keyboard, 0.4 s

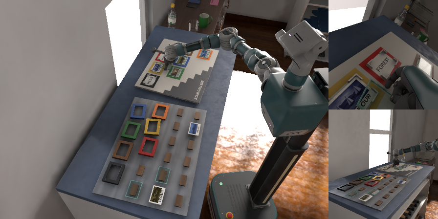R 22 1123 1359, -15 99 4, 15 -1 99, 39, tips 15 9 115, 15 83 115, 6 44 75, -10 40 66, -21 39 60. Base. Camera 1144, 1 75 66, 100 -1 0

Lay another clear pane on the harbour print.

> a1 f2 x22 thumb 1 11 -1 index 1 -10 -1 middle 0 0 -5 ring 0 0 -3 little 1 0 -4
